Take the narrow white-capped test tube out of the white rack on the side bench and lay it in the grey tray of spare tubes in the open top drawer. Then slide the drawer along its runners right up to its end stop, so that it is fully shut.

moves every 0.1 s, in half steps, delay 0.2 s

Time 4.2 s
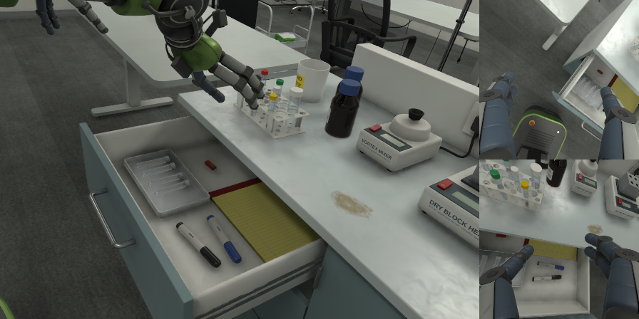C534 R506574413565572523563465431079t500451646i512547647m488547647e420505331 L414570476532590531590482461126t500575645i512426647m488426647e330507397

hold
hold
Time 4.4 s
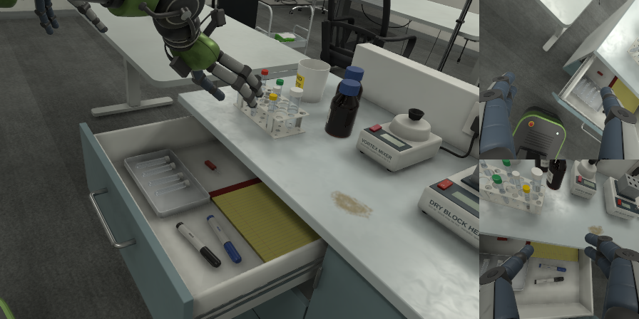C534 R506574414566572523562465430079t500451646i512547647m488547647e420505331 L414570476531589532590482461126t500575645i512426647m488426647e330507397

hold
hold
R498498497 L499498498
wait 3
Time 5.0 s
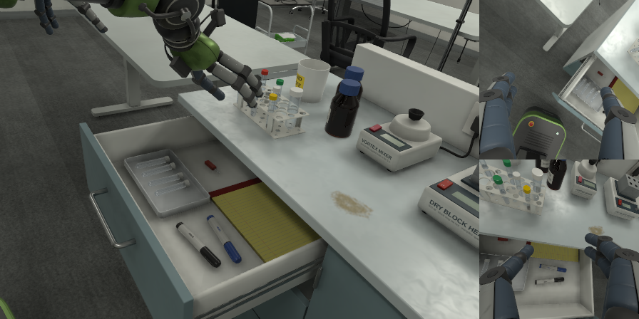C534 R506574414566572523562465430079t500451646i512547647m488547647e420505331 L414570476531589532591482462126t500575645i512426647m488426647e330507397

hold
L497498499
L497496499
Re499508498 Le500508500
R497496499
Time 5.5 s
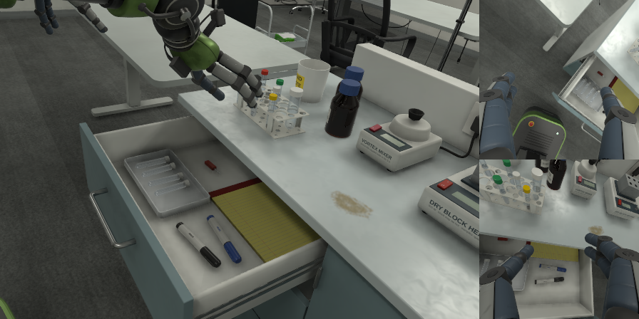C534 R506574414566572523562465430079t500451646i512547647m488547647e420505331 L414569476531589532591482461126t500575645i512426647m488426647e329507397

Re496518498 Le499516498
Re496520498 Le499518498
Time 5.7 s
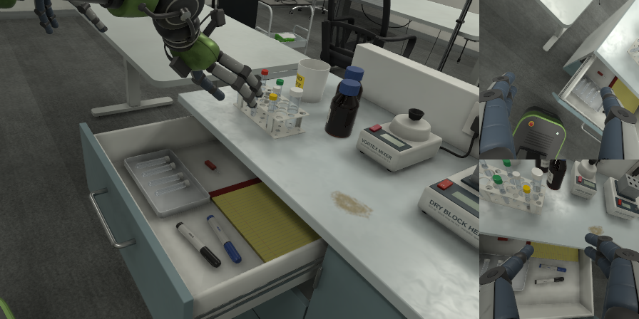C534 R506574414566572523562465430079t500451646i512547647m488547647e420506330 L414569476531589532591482462126t500575645i512426647m488426647e329508397

R499498498e496524498 Le499524498
Re496526498 Le499526498
